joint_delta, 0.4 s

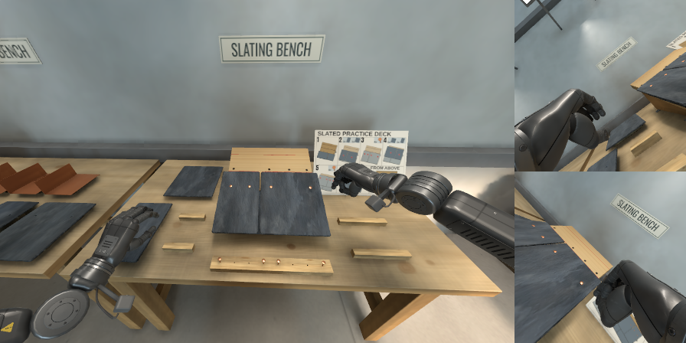R joints 73 64 -63 108 60 -34 23, 587 -226 974, 45 22 -87, 76 42 50, 0, tips 21 44 80, 18 47 124, 6 44 74, -10 40 66, -22 39 60. L joints -3 95 -33 133 -62 -56 132, 450 327 932, 85 -8 -52, -51 11 -85, 24, tips 15 -27 124, 21 -66 125, 4 -67 125, -12 -68 122, -28 -70 110. Torso joints 226. Base. Head 3 28. Camera 136 5 1331, 83 5 -56, 5 -100 -1

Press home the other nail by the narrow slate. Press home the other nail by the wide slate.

R450403540487268446683500t500500500i500500500m500500499r500500500l500500501 L475623343448399338713501t500500501i500498500m500500501r500500500l500500500 B500500500
